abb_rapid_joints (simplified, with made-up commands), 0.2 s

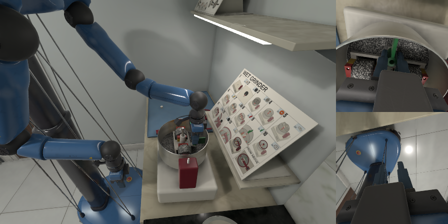R joints 0 -36 116 0 -80 0, 204 -216 74, 0 0 -100, 0 -100 0, 26. L joints -33 40 51 0 -91 31, 561 -105 195, 0 -1 -100, -4 -100 1, 21. Torso joints 822. Base. Camera 409 -620 758, 4 80 -59, 100 -8 -4
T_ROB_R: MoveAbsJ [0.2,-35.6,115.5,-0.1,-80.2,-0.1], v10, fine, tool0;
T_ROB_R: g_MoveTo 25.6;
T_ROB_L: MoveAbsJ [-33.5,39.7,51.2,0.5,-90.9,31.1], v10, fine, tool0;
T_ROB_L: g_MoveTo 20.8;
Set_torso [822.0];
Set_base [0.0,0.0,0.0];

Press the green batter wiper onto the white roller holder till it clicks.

T_ROB_R: MoveAbsJ [0.5,-35.3,115.4,0.0,-80.5,-0.4], v10, fine, tool0;
T_ROB_L: MoveAbsJ [-33.4,40.5,47.7,0.5,-88.2,31.0], v80, fine, tool0;
T_ROB_L: g_MoveTo 0.3;
Set_base [-0.1,-0.1,0.0];
